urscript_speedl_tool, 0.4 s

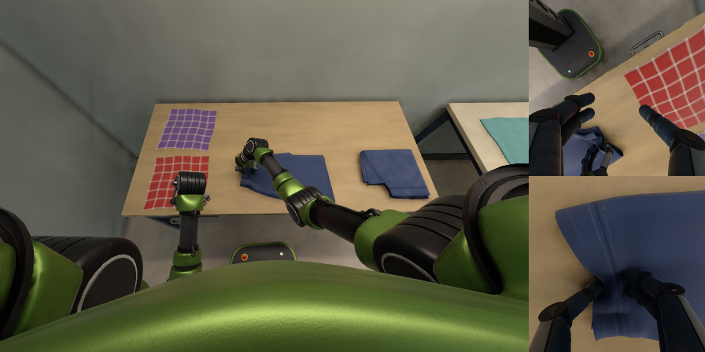R -85 902 449, 7 100 1, 100 -7 7, 26, tips 0 -26 146, 12 17 146, -12 16 146. L -276 748 262, 0 100 0, -81 0 59, 61, tips 0 40 146, 12 -38 147, -12 -38 146. Base. Camera 1741, 0 91 42, 100 0 0

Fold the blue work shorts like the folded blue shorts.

speedl(in_tool([0.000, 0.000, 0.000, 0.00, 0.00, 0.00]), a=5) # right
rq_move(244) # right
set_thumb([0.000, 0.001, 0.000]) # right
set_index([0.000, -0.017, -0.001]) # right
set_middle([0.000, -0.017, -0.001]) # right
speedl(in_tool([0.000, 0.000, 0.000, 0.00, 0.00, 0.00]), a=5) # left
rq_move(133) # left
set_thumb([0.000, 0.000, 0.000]) # left
set_index([0.000, 0.000, 0.000]) # left
set_middle([0.000, 0.000, 0.000]) # left
set_base([0.000, 0.000, 0.000])
